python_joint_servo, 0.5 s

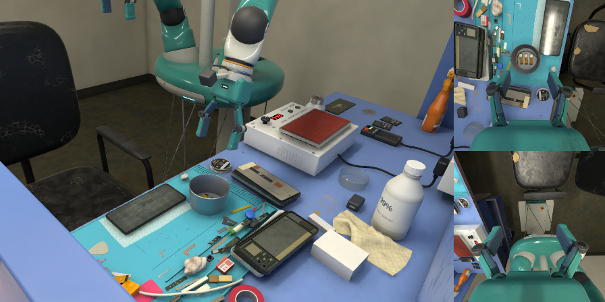R joints -40 52 44 -15 98 40, 499 83 1102, 0 0 -100, 0 -100 0, 96. L joints 31 33 71 -9 47 154, 570 520 935, 35 3 -94, 7 -100 0, 70. Torso joints 513. Camera 1037 916 1277, -67 -53 -52, -65 75 8
right.servo_j([-0.698, 0.901, 0.764, -0.267, 1.703, 0.693])
right.gripper.move(0.096)
left.servo_j([0.537, 0.581, 1.245, -0.165, 0.821, 2.690])
left.gripper.move(0.070)
torso.move(0.513)

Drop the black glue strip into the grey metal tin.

right.servo_j([-0.698, 0.901, 0.765, -0.268, 1.702, 0.693])
left.servo_j([0.533, 0.562, 1.258, -0.166, 0.830, 2.693])
